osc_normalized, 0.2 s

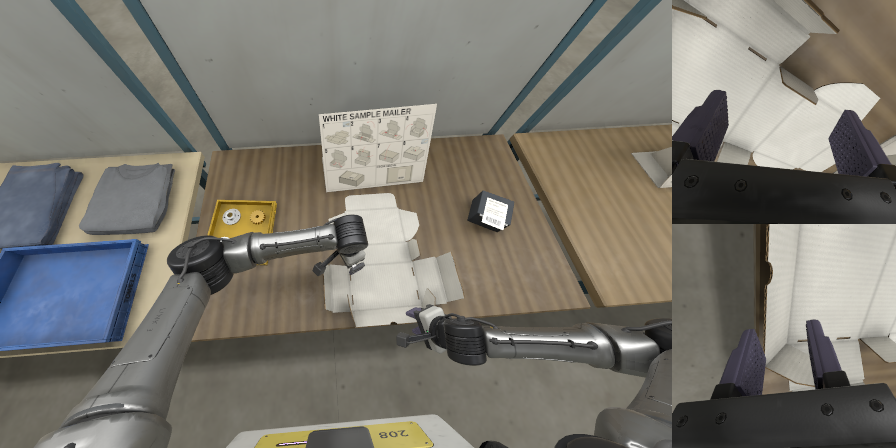R 210 -234 122, 24 22 -95, 92 27 30, 40. L 407 -50 156, 0 1 -100, 90 43 1, 94. Base. Head -4 66. Camera 219 -4 816, 41 -3 -91, -7 -100 0

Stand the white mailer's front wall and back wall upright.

[-0.048, 0.080, -0.075, 0.170, -0.165, -0.027, 0.15, 0.062, -0.028, -0.041, 0.001, 0.002, -0.187, -1.00, 0.000, 0.000, 0.000, 0.000, 0.000]
